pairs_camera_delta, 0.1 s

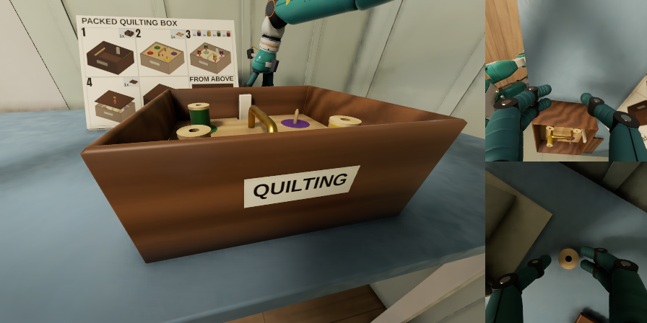R 46 -234 587, -21 69 69, 71 -38 59, 44, tips 0 -31 145, 12 30 147, -12 29 146. L -312 -96 97, 25 79 56, -27 -50 82, 44, tips 0 31 146, 12 -30 147, -12 -30 147. Base. Head -25 32. Camera 159, 0 -85 -52

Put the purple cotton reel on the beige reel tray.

R: position x=+0 y=+11 z=+7 grip=-1 index index_x=+0 index_y=+1 index_z=+0 middle middle_x=+0 middle_y=+0 middle_z=+0 | L: position x=+0 y=+0 z=+0 grip=-1 thumb thumb_x=+0 thumb_y=+0 thumb_z=+0 index index_x=+0 index_y=+0 index_z=+0 middle middle_x=+0 middle_y=+0 middle_z=+0 | base forward=+0 left=+0 turn_left=+0.0 | head pan=+0.1 tilt=+0.0
